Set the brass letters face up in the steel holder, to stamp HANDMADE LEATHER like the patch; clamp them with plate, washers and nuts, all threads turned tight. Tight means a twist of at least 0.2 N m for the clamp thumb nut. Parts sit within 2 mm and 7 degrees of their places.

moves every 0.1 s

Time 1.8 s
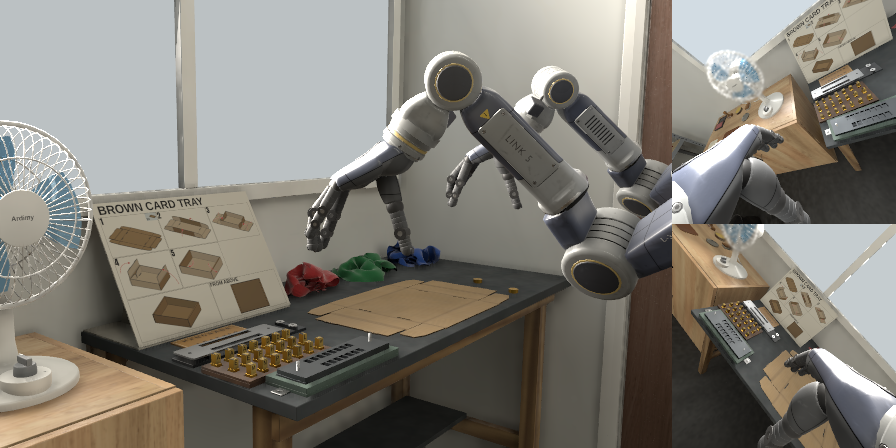C507 R565527553500600500406500533096t515488623i521606624m504606625r487607622l472604602e648522568 L505532463500600500594500466096t515512623i521394624m504394625r487393622l472396602e583534457

R501500499 L501501499
B503498502
B512493508
L500501500 B524486515
B535479521
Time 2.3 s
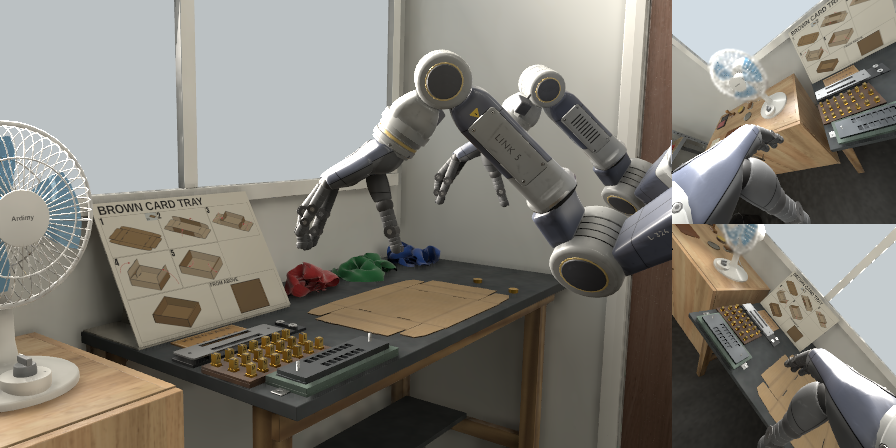C507 R557526556500600500405500530096t515488623i521606624m504606625r487607622l472604602e641522573 L500531463500600500595500469096t515512623i521394624m504394625r487393622l472396602e579534459

B544475526
B549472530
B550471531
B548472530
B544475527
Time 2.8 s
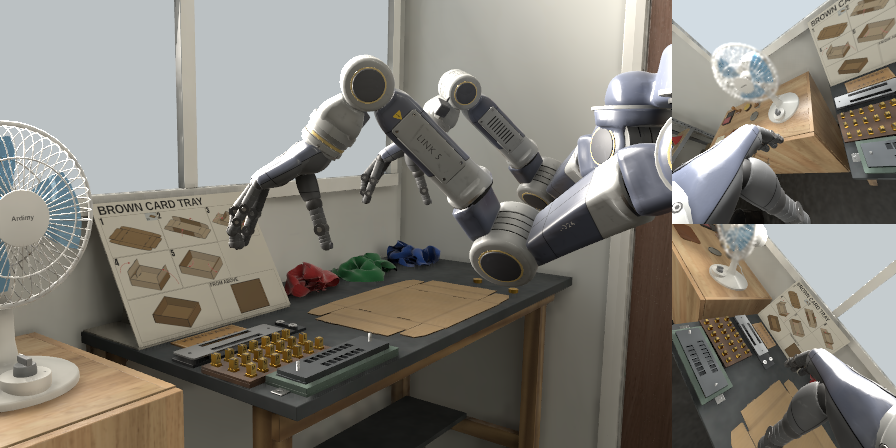C507 R523527568500600500402500519096t515488623i521606624m504606625r487607622l472604602e606522593 L477532470500600500598500480096t515512623i521394624m504394625r487393622l472396602e557534474

B537479523
B528484518
B517490511
hold
hold
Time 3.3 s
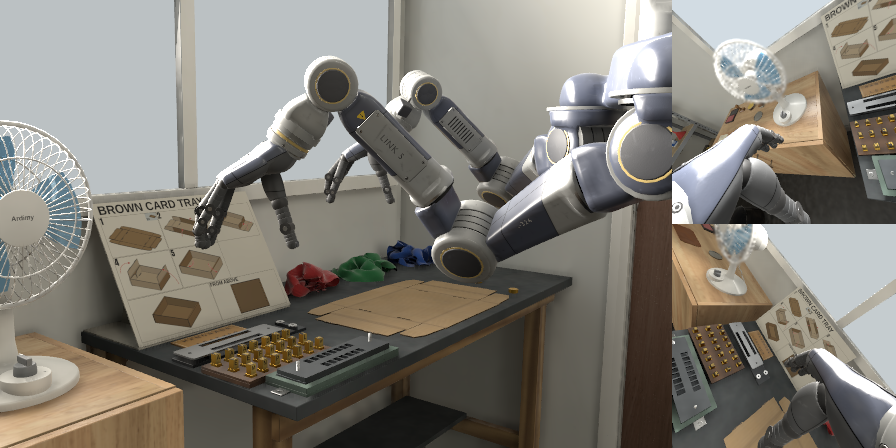C507 R509527571500600500401501515096t515488623i521606624m504606625r487607622l472604602e588522602 L467532471500600500599500485096t515512623i521394624m504394625r487393622l472396602e545534480

hold
R500501499
hold
hold
hold
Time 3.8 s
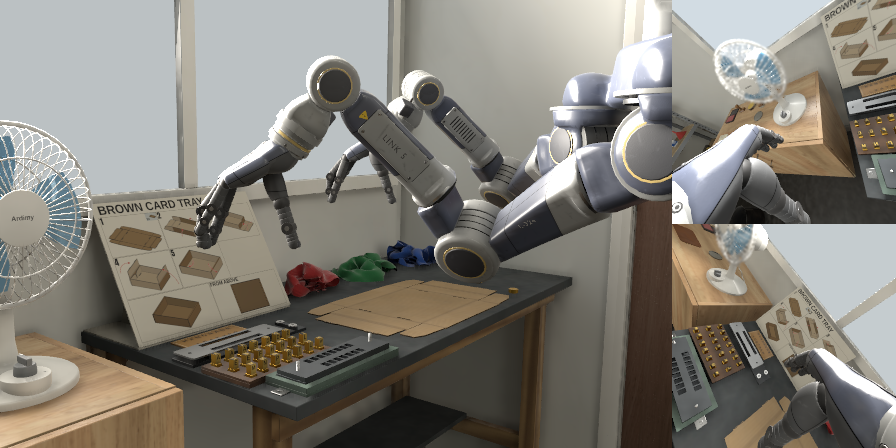C507 R509527571500600500401500515096t515488623i521606624m504606625r487607622l472604602e588522602 L468532471500600500599500485096t515512623i521394624m504394625r487393622l472396602e546534480

hold
hold
hold
hold
Ri499500500m500490500r500497501
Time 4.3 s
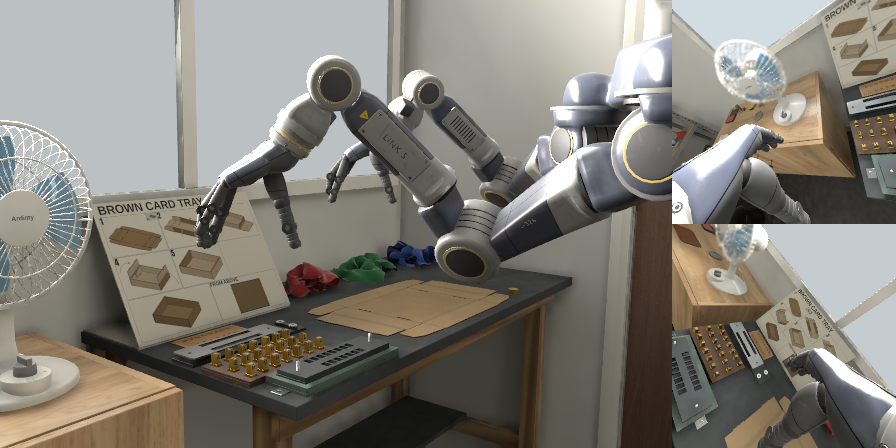C507 R509527571500600500401500515096t515488623i521606624m504606625r487607622l472604602e588522602 L468532471500600500599500485096t515512623i521394624m504394625r487393622l472396602e546534480

Ri497500500m500466493r500476499l501488505
Ri495500500m501446471r501442481l504457504
Ri495500500m502453457r502442455l507438480
Rm501476463r502465451l505452456
Rm501493482r501491470l502481458
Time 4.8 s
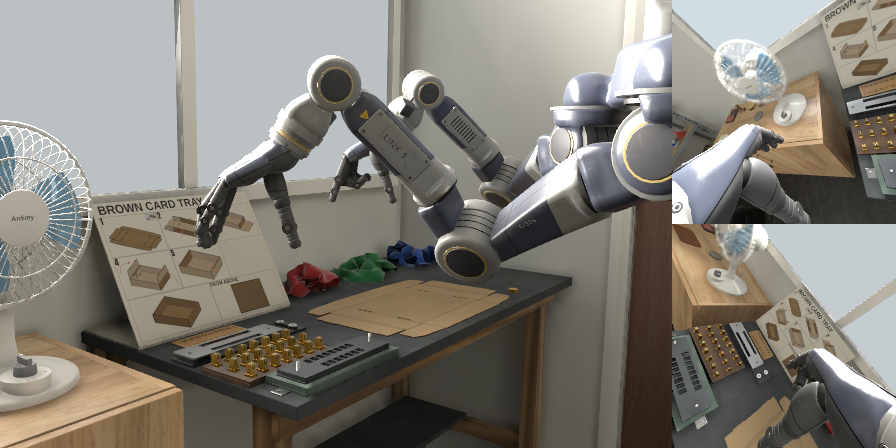C507 R509527571500600500401500515072t515488623i515605624m506545581r489540575l478537574e588522602 L468532471500600500599500485096t515512623i521394624m504394625r487393622l472396602e546534480

Rm501498493r501499490l500499480
Rm500499495l501501495
Rm500500496r500501495l501501496
hold
Rr500500498l500500498
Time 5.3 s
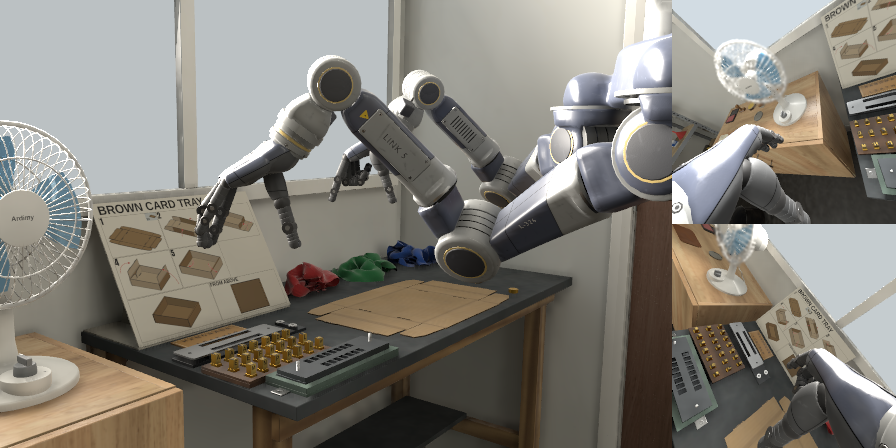C507 R509527571500600500401500515072t515488623i515605624m506544575r490540566l479539560e588522602 L468532471500600500599500485096t515512623i521394624m504394625r487393622l472396602e546534480

Rr500500499
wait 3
R494509493500503500500t500505502i500489502 L499500487500497500500
R485519486500506500500t500512502i500483502 L496501474500494500500
R477528480500508500500t500511501i500485501 L493501463500492500500
R473533476501510501500t500511500i500489500 L491501455500490500500
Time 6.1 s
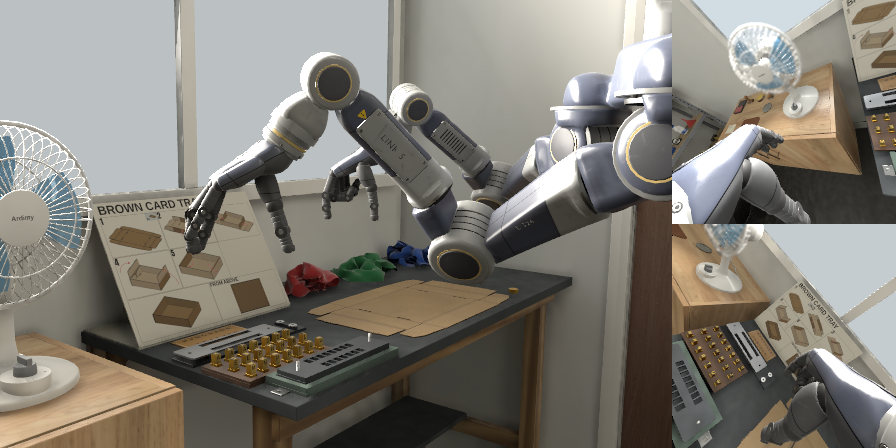C507 R501536565501600500403501524051t515499625i515588626m506544575r490540566l479539560e582525599 L466532459500600500600500495096t515512623i521394624m504394625r487393622l472396602e542534477

R472535474501511501500t500509500i500489500 L492500451500489500500
R472535474500511501500t500511500i500489500e472509485 L493500450500489500500e484496487
R472536475500511501500t500511500i500489500e472508483 L494501450500489501500e485495486
R472537475501511501500t500509500i500488500e471510480 L496501451500489501500
R473538476501511501500t500509500i500488500e472511477 L498500451500489500500
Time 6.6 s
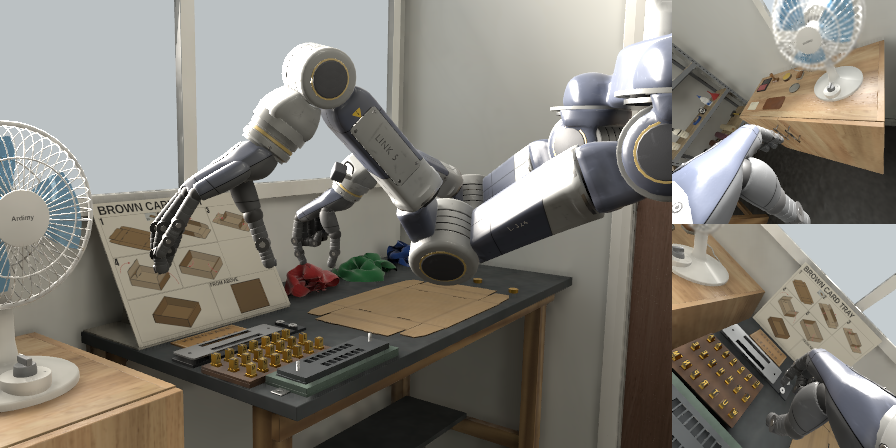C507 R486556550500600501410499544027t515515625i515570626m506544574r490540566l479539560e567530590 L462532431500600500599500516096t515512623i521394624m504394625r487393622l472396602e534533468

R474539477500511501500t500509500i500494500e474512475 L499500450500489500500
R475540478500511501500t500510500i500496500e476511474 L502500450500489500500
R477540479500511501500t500505500i500497500e478511474 L504501450500489500500
R482534483500509501500t501510497i502486496m500500499r500500499l500500499e482509477 L507501451499489500500
R487526488501507501500t500504500i500499500m500500499r500500501l501500500 L509501451499489500500
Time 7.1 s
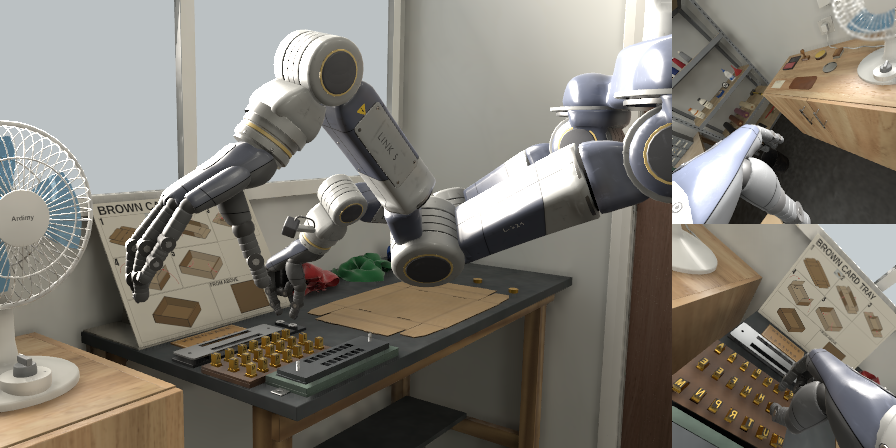C507 R473577539499600501421499561007t516529623i516557624m506544574r490540565l478539559e555536576 L464532404500600500593500537096t515512623i521394624m504394625r487393622l472396602e526531457

R494514495t500509498i501493498r500500499l500500499 L510500452500489500500
Rt501519494i502484493m500500497r500500497l500501498 L511500455500489500500
R501500500t500501500i500501500m500500501r500500501l500500501 L510500463500491500500
Rt499493502i498512503r500500502l500500501 L508500472500493501500
R501501500m500500502r500500502 L505501485
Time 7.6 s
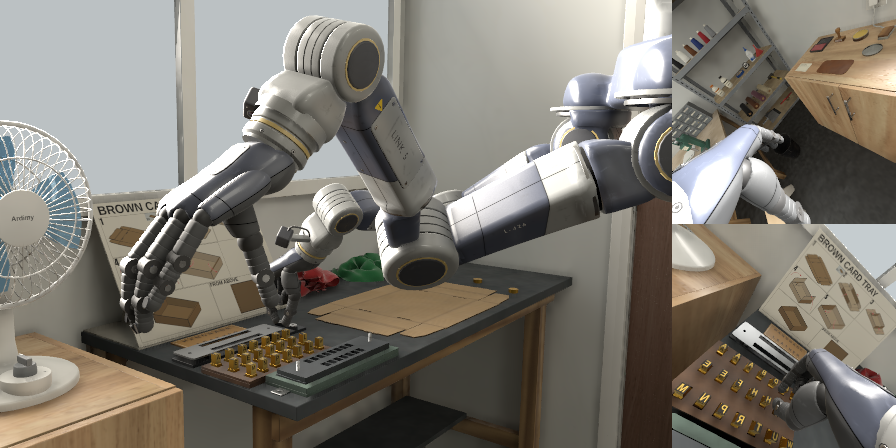C507 R472579538499600502422498562005t515532623i516560625m506544574r490540566l478539559e553537573 L469532383500600501585500552096t515512623i521394624m504394625r487393622l472396602e521529446

L502501495499499500500
hold
hold
hold
hold
L502501501
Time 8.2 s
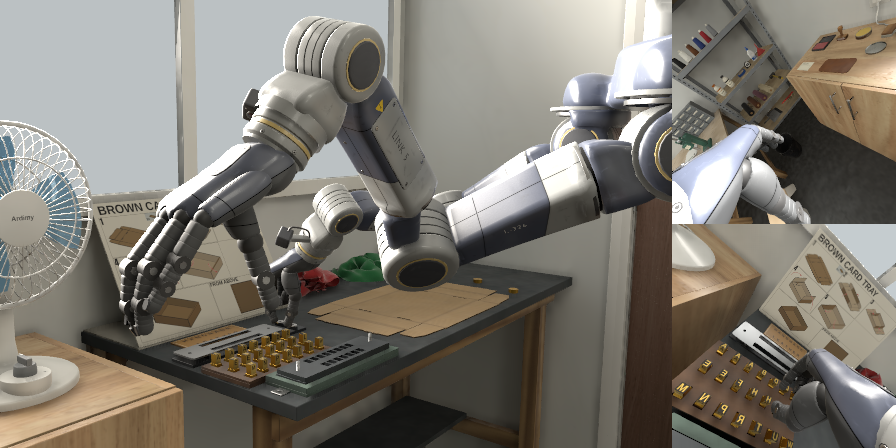C507 R472579539499600502422498562009t515530624i515563625m506544574r490540566l478539559e553538573 L469532383500600500585500552096t515512623i521394624m504394625r487393622l472396602e521529446

hold
hold
hold
R501507500
R501513500
R501515500
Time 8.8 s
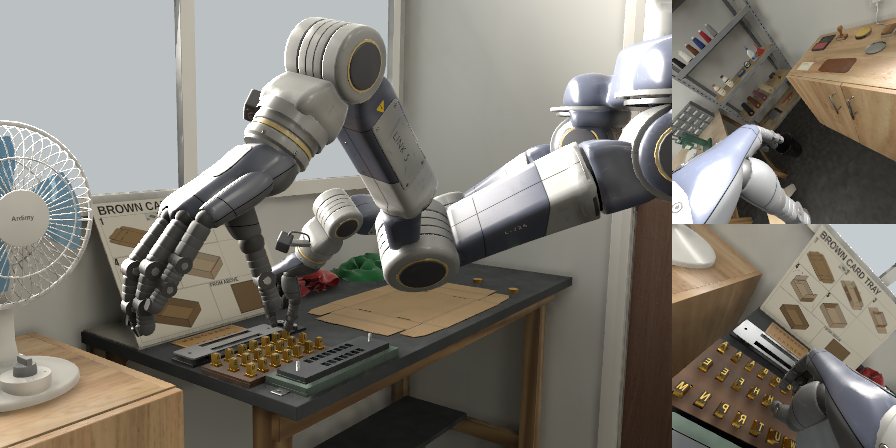C507 R472582539499600502422498562009t515530624i515563625m506544574r490540566l478539559e554539573 L470532383500600500585500552096t515512623i521394624m504394625r487393622l472396602e521530446

R501515499
R501513499
R501512500t500503500i500497500
R500510500t500504500
R501508500i500496500
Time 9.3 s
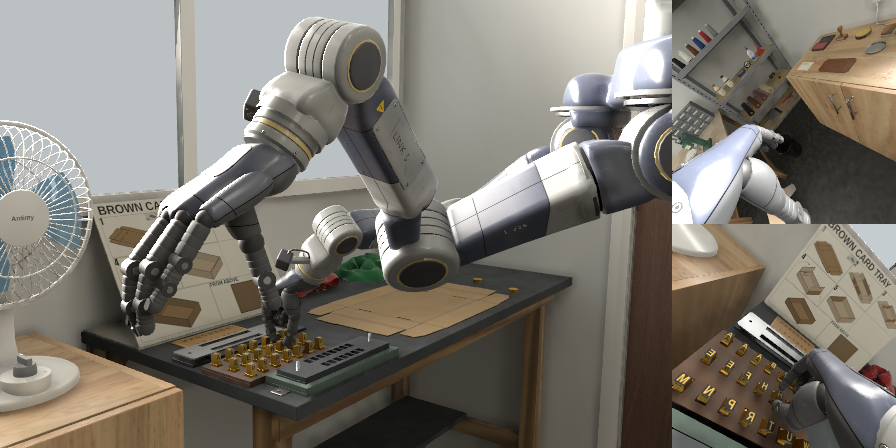C507 R472589538499600501422498562005t515532624i515561625m506544574r490540566l478539559e555542571 L470532383500600500585500552096t515512623i521394624m504394625r487393622l472396602e521530446

R501505500t500503500i500496500
Rt500503500i500496500
Rt500503500i501496500
R501499500t500501499i500498499
R501494500t501505498i501494497m500500498r500500498l501500499e498494502
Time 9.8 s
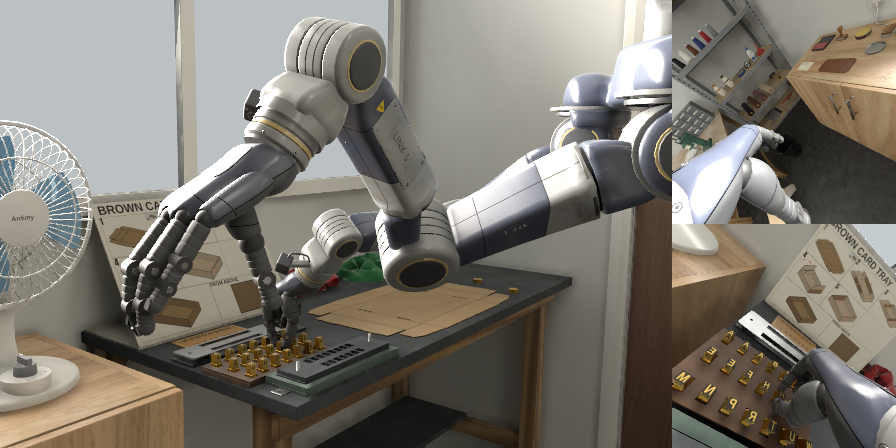C507 R472589538499600502422498562001t515534624i516558626m506544574r490540566l478539559e555542571 L470532383500600500585500552096t515512623i521394624m504394625r487393622l472396602e521530446

R502488500t501510497i501490496m500500497r500500497l501500497e497492504
R505483500m500500497r500500497
R510480500499501500500t501510497m500500497r500500497l501500497
R520481500m500500497r500500497
R530484500m500500497r500500497l501501498
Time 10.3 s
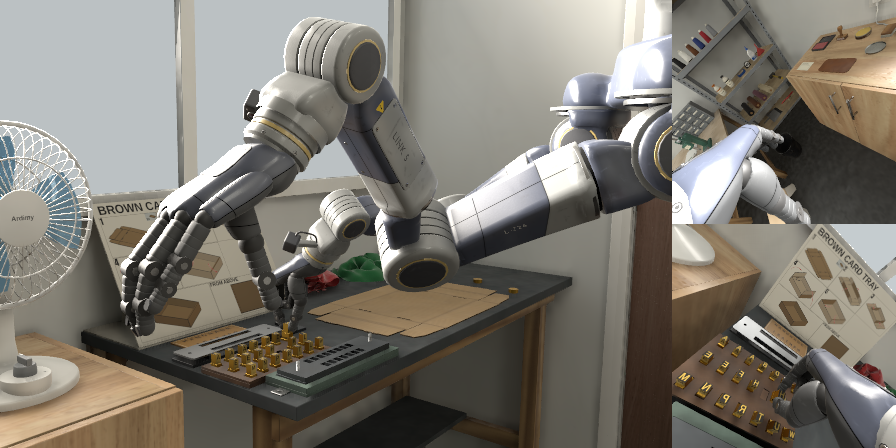C507 R477580538498600501422498563000t515535624i516557625m506544570r490540562l479539555e556540575 L470532383500600500585500552096t515512623i521394624m504394625r487393622l472396602e521530446

R538491500m500500497r500500497l500500498e518505513
R543497500501501499500e521507512
R542501500i502491497m500500497r500501497l500500498e523510510
R537503500500501500500e522510508
R529504499m500500497e517508505
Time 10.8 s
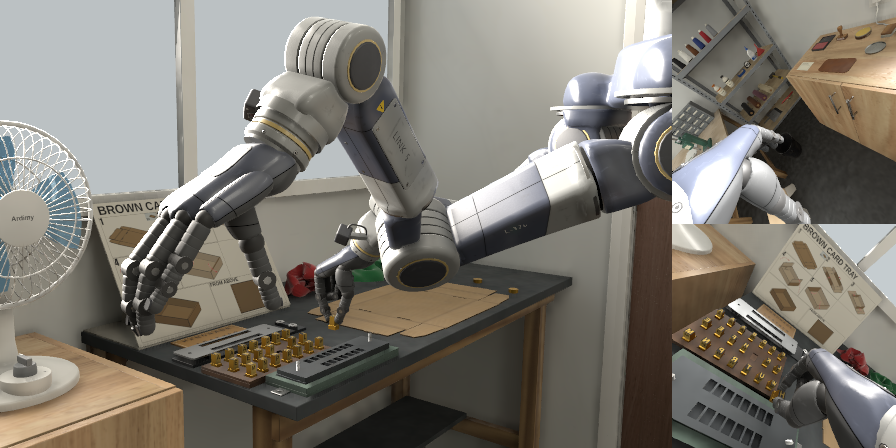C507 R498578539498600501423498564000t515536624i517557625m506544566r490541558l479540552e568545581 L470532383500600500585500552096t515512623i521394624m504394625r487393622l472396602e521530446

R520504499m500500497r499501499l500501499e512505503
R511503500
hold
Rm500501499r500501499l500501499
hold
R501501500
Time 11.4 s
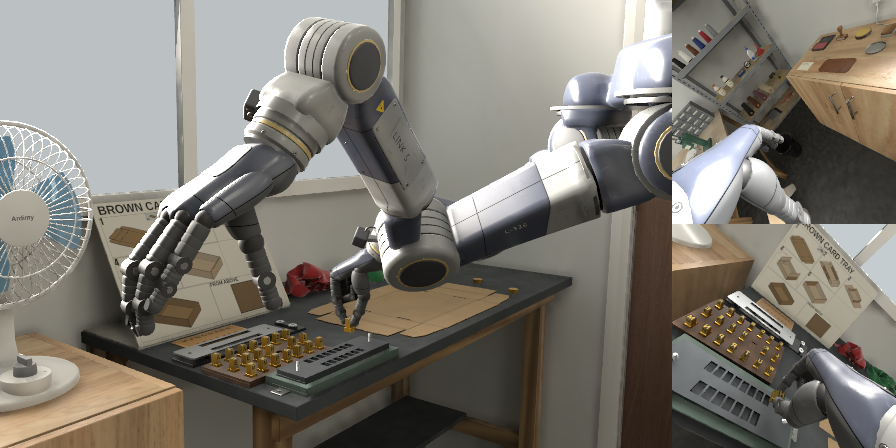C507 R503579539498600501423498564000t515536624i517557625m507545562r490542556l478541551e572546582 L470532383500600500585500552096t515512623i521394624m504394625r487393622l472396602e521530446

R501506500
R501511500
R501513500
R501512499
R500508499
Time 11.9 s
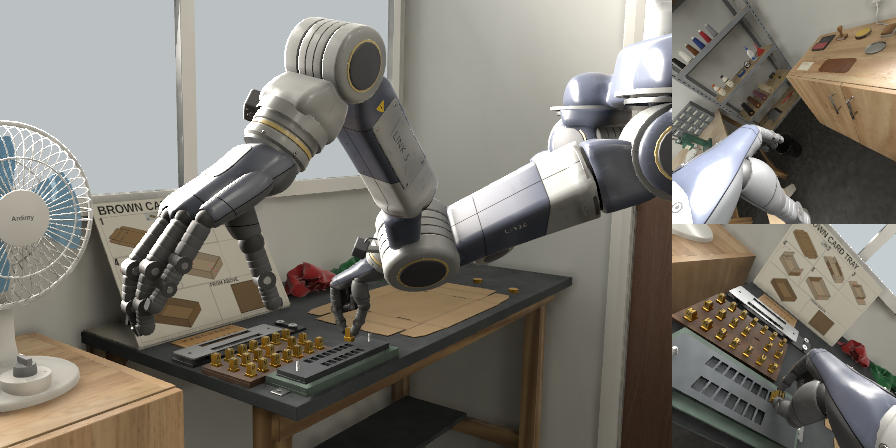C507 R503584539499600501423498564000t515536624i517557625m507545562r490542556l478542551e574548581 L470532383500600500585500552096t515512623i521394624m504394625r487393622l472396602e521530446

hold
hold
hold
R501501500501504499500
R501502500502507499500
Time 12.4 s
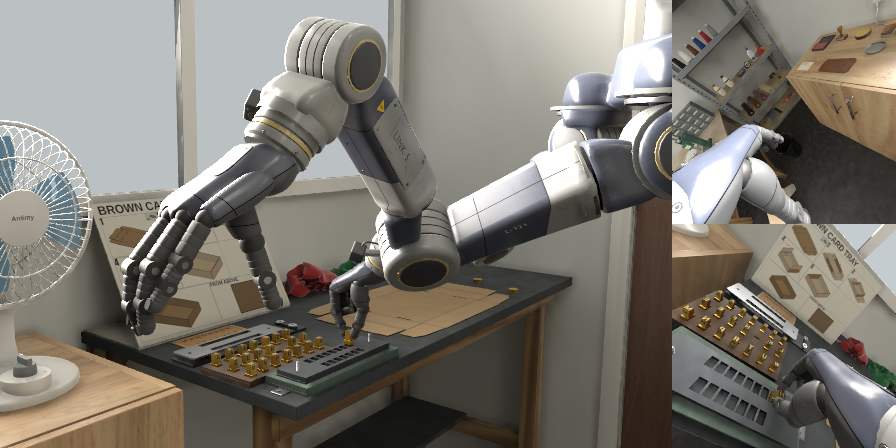C507 R503585539499600502426498567000t515536624i517557625m507545562r490542556l478542551e573549580 L470532383500600500585500552096t515512623i521394624m504394625r487393622l472396602e521530446

R501502500
R501503500
R501504501500501500500t502509497r500501500
R500504501
hold
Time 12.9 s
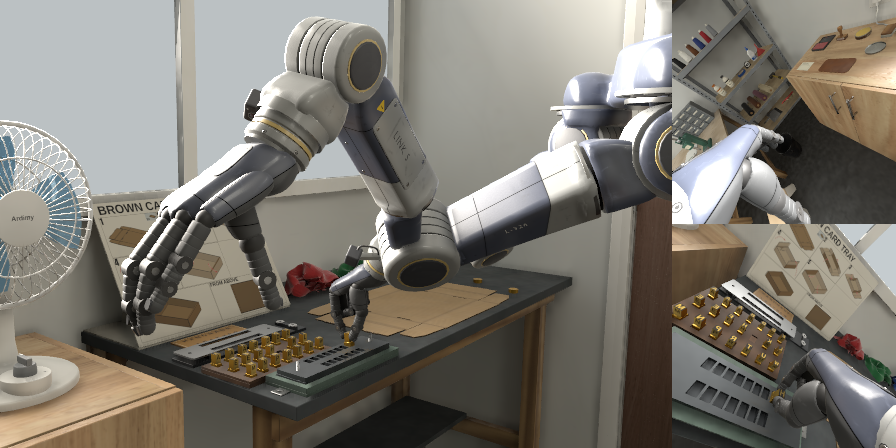C507 R503586539500600503428498569000t516536623i517557625m507545562r490543556l478542551e572549579 L470532383500600500585500552096t515512623i521394624m504394625r487393622l472396602e521530446

R501503499
hold
hold
R501498500
R501495500
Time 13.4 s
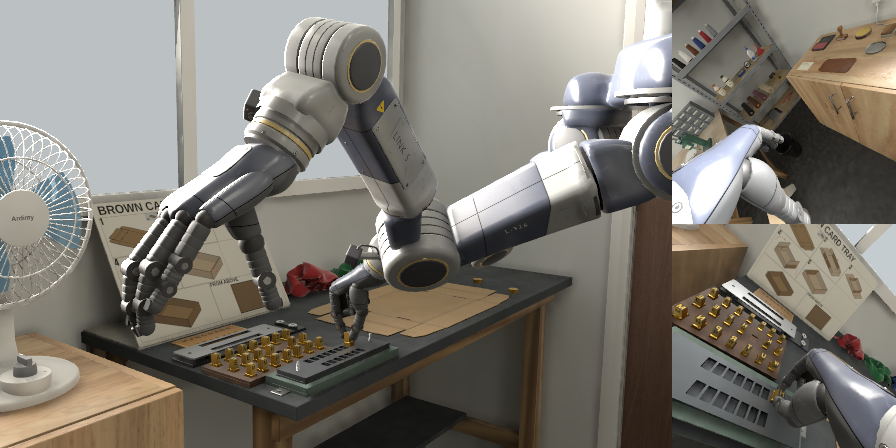C507 R503585539500600503428498569000t516536623i517558625m507545562r490543556l478542551e572549579 L470532383500600500585500552096t515512623i521394624m504394625r487393622l472396602e521530446

R501496500
Re498496502
hold
hold
hold
hold
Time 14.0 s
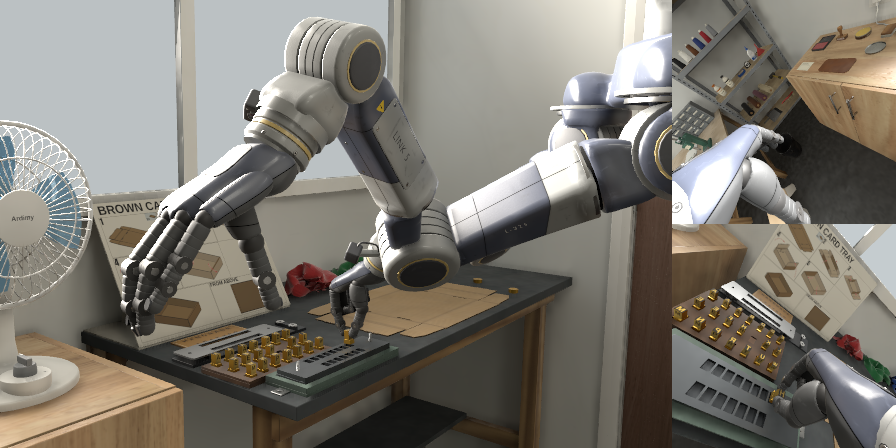C507 R503584539500600503428498569000t516536623i517558625m507545562r490543556l478542551e571548579 L470532383500600500585500552096t515512623i521394624m504394625r487393622l472396602e521529446

R502503500503497504500
R503505500506495508500
R503504499504497506500
R502504499
R501505500
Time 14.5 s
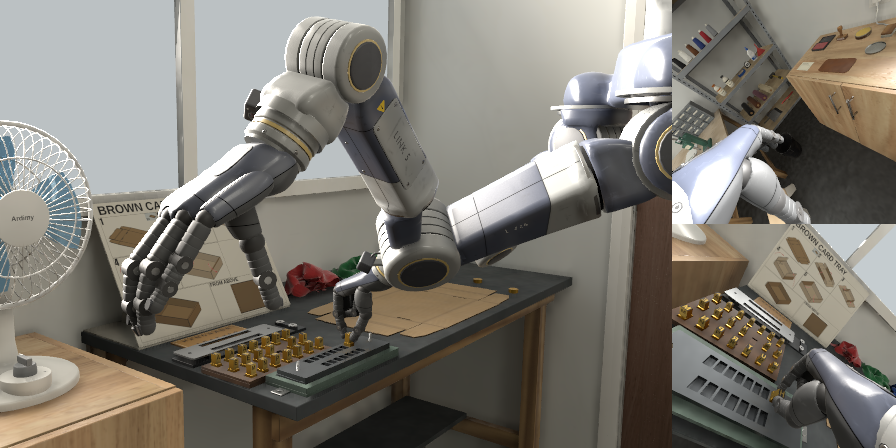C507 R503586539492599508425489566000t516536623i517558625m507545562r490543556l478542551e574549580 L470532383500600500585500552096t515512623i521394624m504394625r487393622l472396602e521529446

R500505500
hold
R501501500
hold
hold
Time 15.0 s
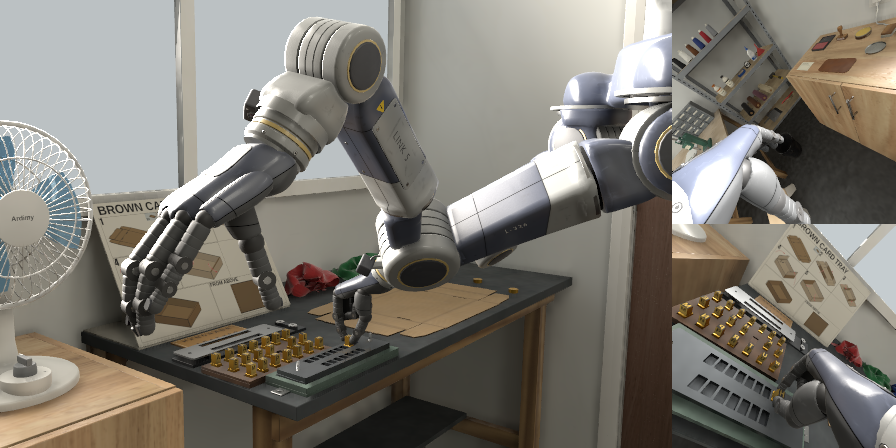C507 R503587539492599508425489566000t516536623i517557625m507545562r490543556l478542551e574549580 L470532383500600500585500552096t515512623i521394624m504394625r487393622l472396602e521529446

R501501500
R501502500
hold
hold
Rt501506498i500492497
Rt500502499i500497499
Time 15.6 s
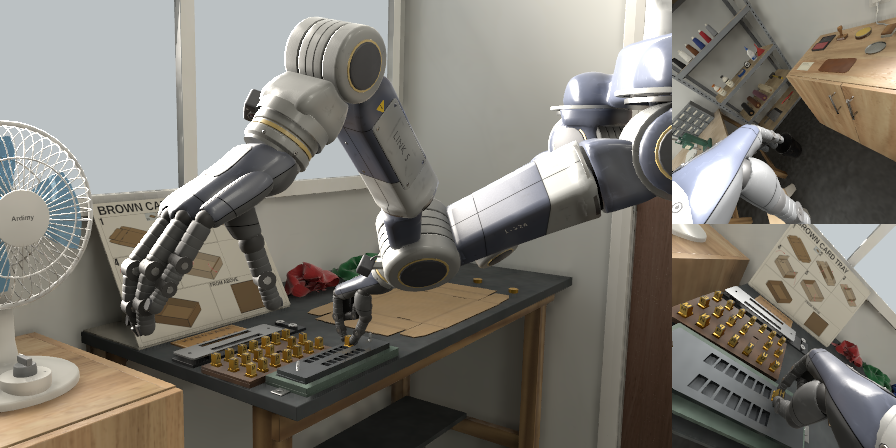C507 R503587539492599508425489566000t516536623i516557625m507545562r490543556l478542551e574549580 L470532383500600500585500552096t515512623i521394624m504394625r487393622l472396602e521529446

Rt500499500i500501500
Rt500498500i500502500
Ri500502500
hold
hold
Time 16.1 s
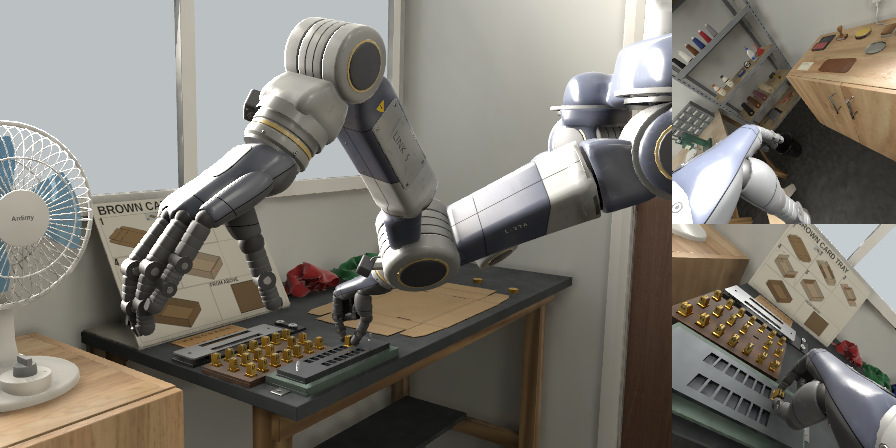C507 R503588539492599508425489566004t516534623i516560625m507545562r490543556l478542551e574549580 L470532383500600500585500552096t515512623i521394624m504394625r487393622l472396602e521529446

R501501500t500499500i500502500m500500502r500499504l500499501
Rt499498501i499502500m500497505l501498505
Ri499502500m500499505
R500500500t499498501r500500502l500500503
R501497500m500500502r500500502l500500502
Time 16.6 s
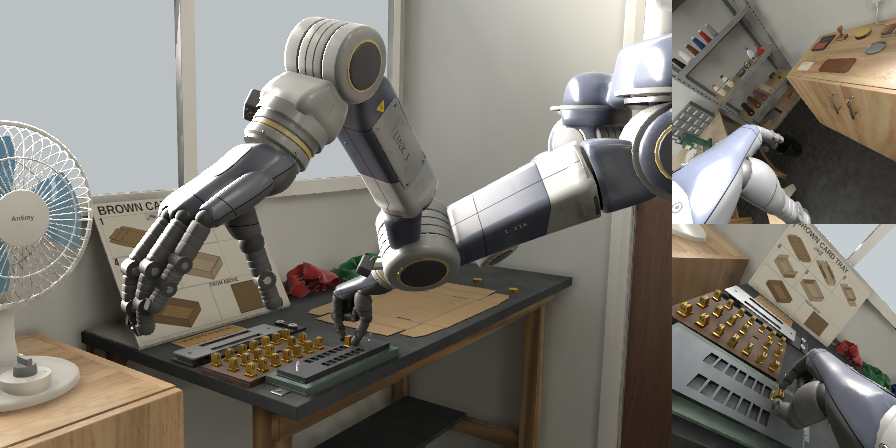C507 R503588539492599508425489566005t515533624i516563625m507544567r490542560l478540555e574549580 L470532383500600500585500552096t515512623i521394624m504394625r487393622l472396602e521529446

R501494500t500498500m500500502
R501490500t500499500m500500502r500500502l500500502
R499488499t500498500i500501500m500500502r500500502
R490492498m500500502r500500502l500500502e488494499
R479497498499500500500m500500502e482493496
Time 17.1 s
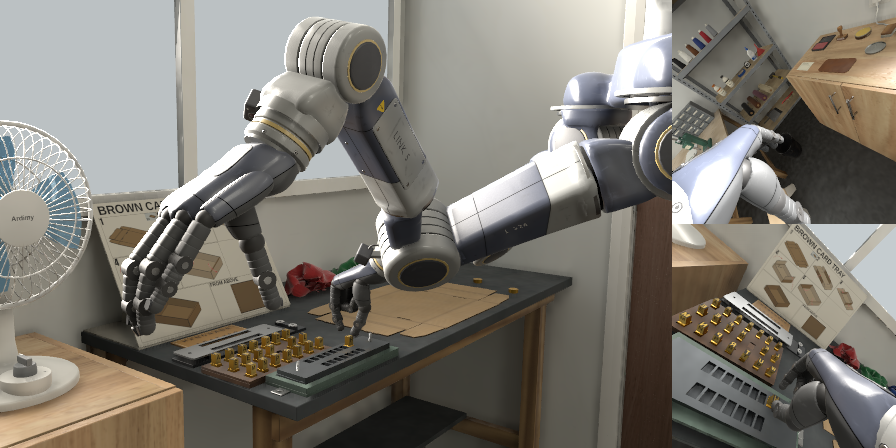C507 R501583539492599508425489566008t515530624i516563625m507543570r490542564l478540558e571548580 L470532383500600500585500552096t515512623i521394624m504394625r487393622l472396602e521530446

R468500496498500499500m500500502r500499501l501500501e477492491
R460501495498500498500m500500502r500499501e472490487
R456501495m499500502r500499501e469488485
R454500494499499499500m499500502r500499501l500499501e469486484
R454500494498499499500e470485481
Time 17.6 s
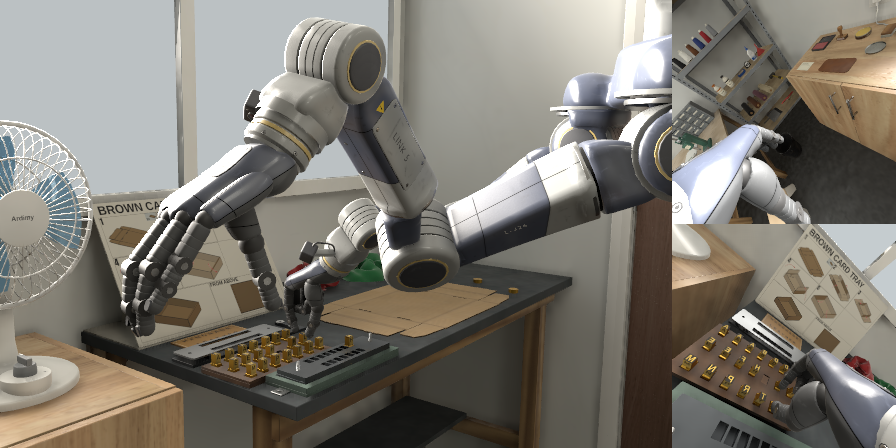C507 R479583536496600505425493566009t515530624i516564625m506543573r490540565l479539559e556542573 L470532383500600500585500552096t515512623i521394624m504394625r487393622l472396602e521530446

R455500495498500499500e472485479
R458502496498500500500e475486479
R464505496498500500500e479487479
R473505497499500500500
R481504498499499500500
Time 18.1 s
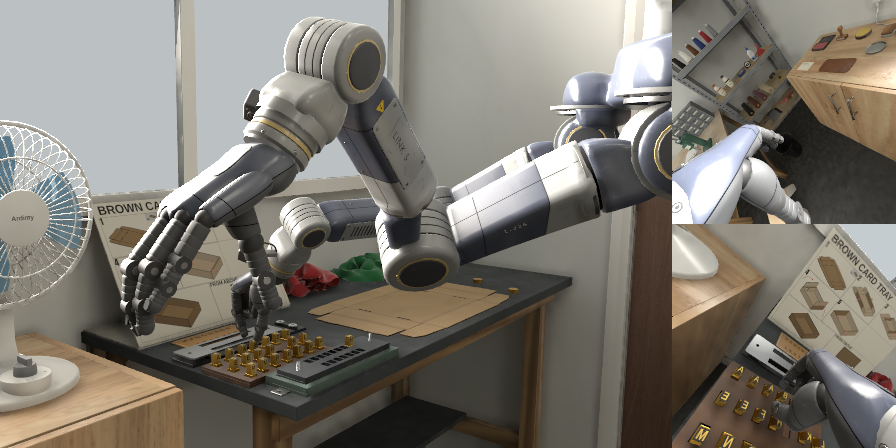C507 R458584533498600502425498566009t515530624i516564625m506543574r490540566l478539560e544534561 L470532383500600500585500552096t515512623i521394624m504394625r487393622l472396602e521529446

R490503500
R498501501500500500500
hold
hold
R501507500
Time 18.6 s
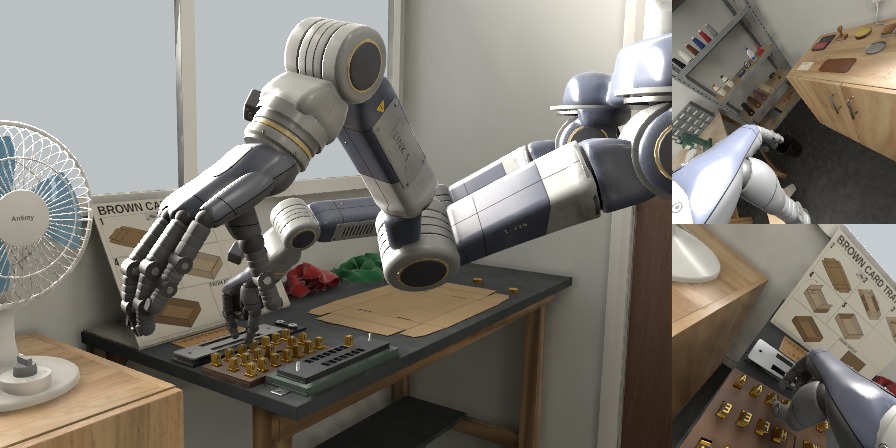C507 R455585533499600501424498565009t515530624i516564625m506543574r490540566l478539560e542534559 L470532383500600500585500552096t515512623i521394624m504394625r487393622l472396602e521529446

R501513500t500504500i500496500
R501513500
R501508500t500504500i500495500
R501505500t500504500i500495500
Rt500504500i500495500
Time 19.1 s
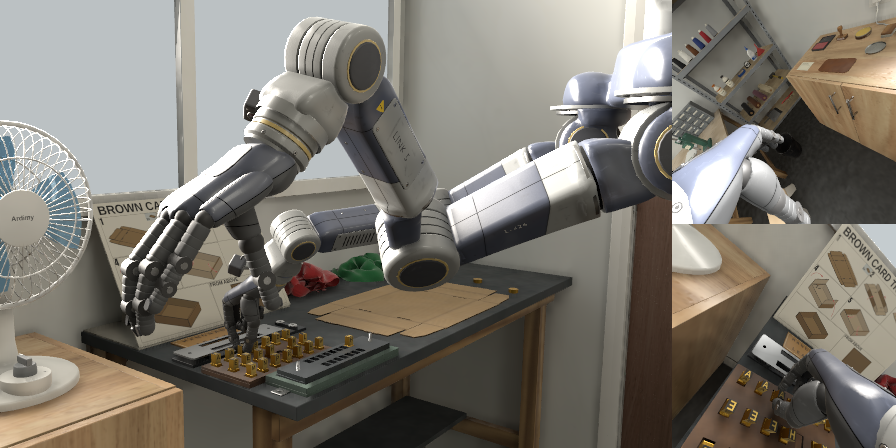C507 R455590533499600501424498565002t515534624i516559626m506543574r490540566l478539560e543536558 L470532383500600500585500552096t515512623i521394624m504394625r487393622l472396602e521529446

Rt500499500i500498500
R501499500t501503499i501495498l501501499
R501494500t501508497i502491496m500500497r500500498l501501498
R502488500t501512496i502490496r500500497l501500497
R506482500m501500497r500500497l501500497
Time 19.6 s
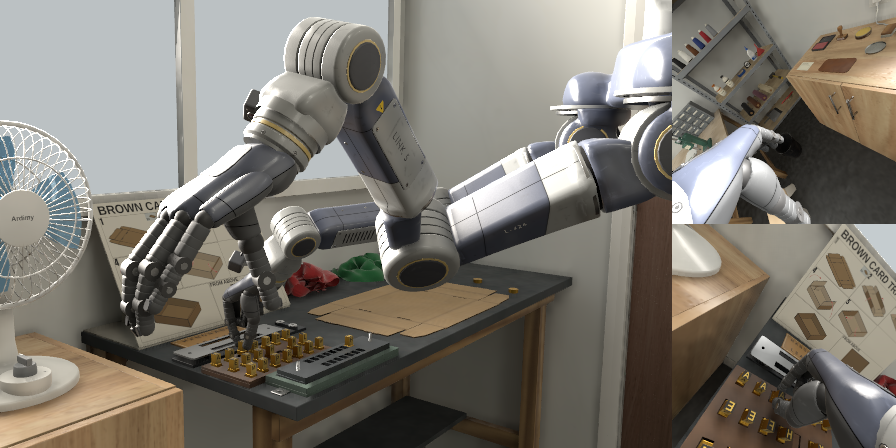C507 R456587533499600501424498565000t515535624i517556625m506543572r490540564l479539558e543535559 L470532383500600500585500552096t515512623i521394624m504394625r487393622l472396602e521529446

R511480501m501500497r500500497
R522483502500501500500m500500497r500500497l500500498e508499517
R534488501m500500497r500500497l500500498e514505521
R543494502e521511522
R548499502m500500497r500501497l500501498e525514520
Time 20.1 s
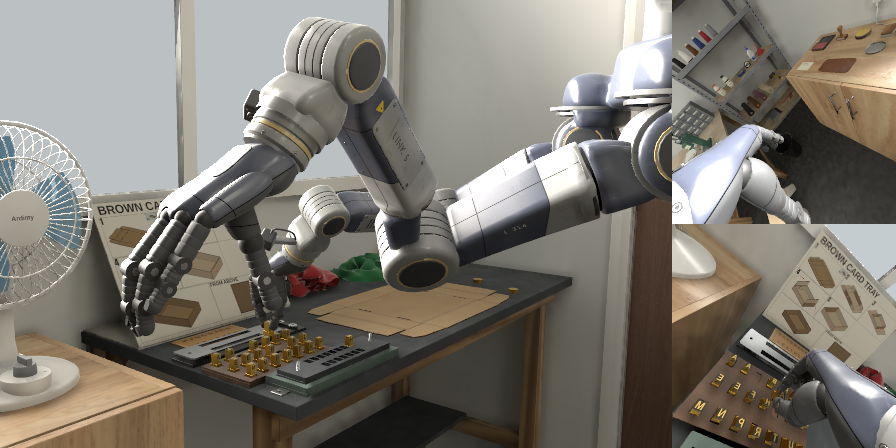C507 R470579534498600501425498566000t515535624i517556625m507544567r490540560l479539554e549537568 L470532383500600500585500552096t515512623i521394624m504394625r487393622l472396602e521529446

R549501502500501500500e526515518
R548501502m500500497l500501498e526515516
R545501501r499501498e524513513
R541502501500501499500e522511510
R532503501m500501498r500501499l500501499
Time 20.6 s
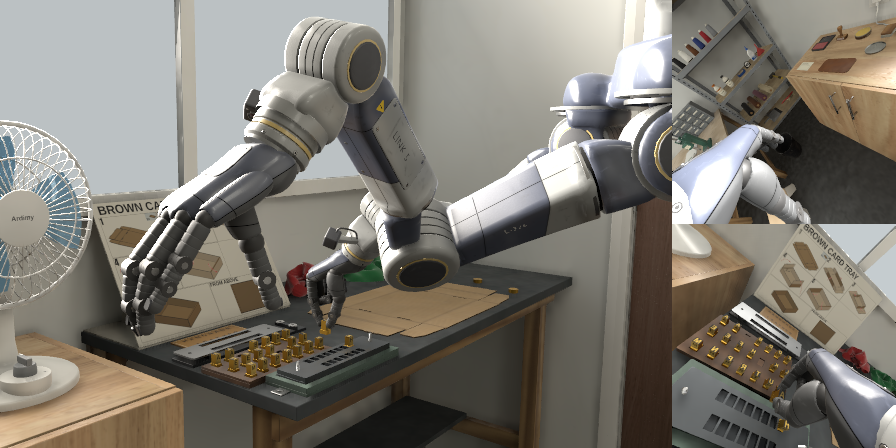C507 R494579535498600501426497567000t515535624i517556625m507544564r490541557l479541552e563545577 L470532383500600500585500552096t515512623i521394624m504394625r487393622l472396602e521530446

R522504501
R512507501r500502499
R505510501
R502512501
R501512501
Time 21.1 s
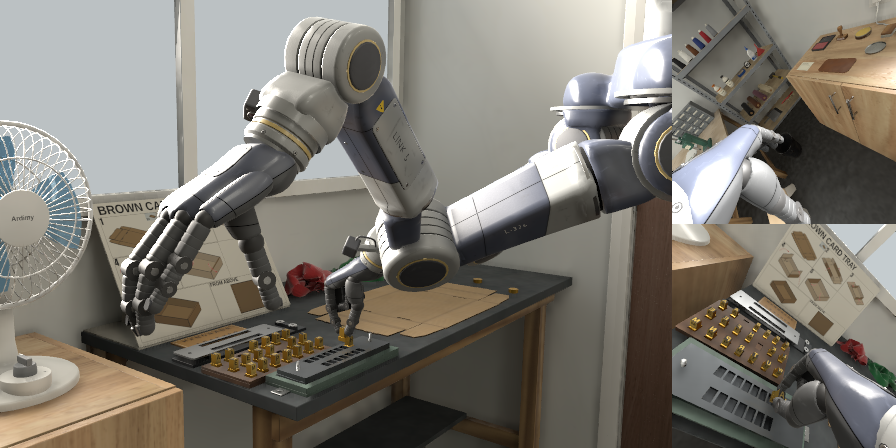C507 R501583536498600501426498567000t515535624i517556625m507545562r490543556l478542551e569548578 L470532383500600500585500552096t515512623i521394624m504394625r487393622l472396602e521530446

R501507500
hold
hold
R500502500501502498500
R500503501501503497500
